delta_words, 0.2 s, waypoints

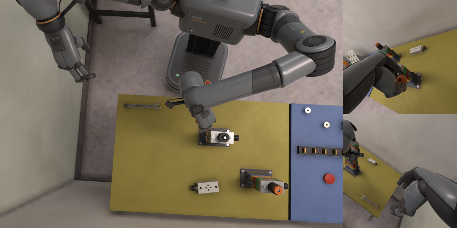R -246 654 213, 17 98 1, 7 0 -100, 61, tips 17 8 124, 27 85 125, 6 86 124, -13 40 66. L 107 884 55, 0 100 0, -57 0 82, 22, tips 17 -29 123, 25 -67 125, 6 -68 124, -13 -42 56. Base. Camera 1126, 0 100 9, 100 0 0

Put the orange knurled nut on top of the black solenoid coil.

R right 0 close 1t500500500i500501500m500501500r500500500 L right 37 up 21 near 26 ccw 6 close 15t505465484i498520493m500519492r500500501 B500500500
